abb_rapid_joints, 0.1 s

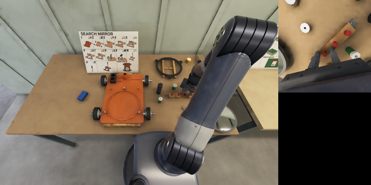R joints 24 43 99 0 38 6, 434 -165 41, 0 0 -100, 50 87 0, 35. Torso joints 463. Base. Head 0 57. Camera 10 153 716, 54 0 -84, 0 -100 0
MoveAbsJ [23.8,42.7,99.1,0.1,38.3,6.2], vmax, fine, tool0;
g_MoveTo 34.6;
Set_torso [462.9];
Set_base [0.0,0.0,0.0];
Set_head [0.0,57.0];

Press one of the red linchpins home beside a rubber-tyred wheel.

MoveAbsJ [23.8,42.7,99.0,0.1,38.4,6.3], vmax, fine, tool0;
g_MoveTo 0.9;
Set_base [0.0,-0.2,0.0];
